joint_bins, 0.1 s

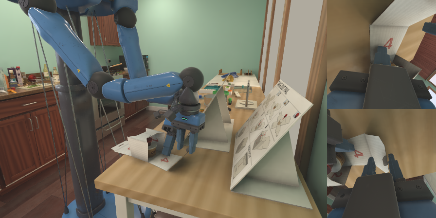R joints -15 34 68 1 -105 -75, 599 -77 75, -5 0 -100, 100 -1 -5, 33. L joints -18 14 81 33 -84 17, 502 -49 16, 0 -58 -82, 0 -82 58, 0. Torso joints 747. Base. Camera 870 -608 376, -54 80 -27, 83 56 -2

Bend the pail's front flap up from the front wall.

128 118 155 130 124 134 91 128 128 128 128 128 128 12 128 128 128 128
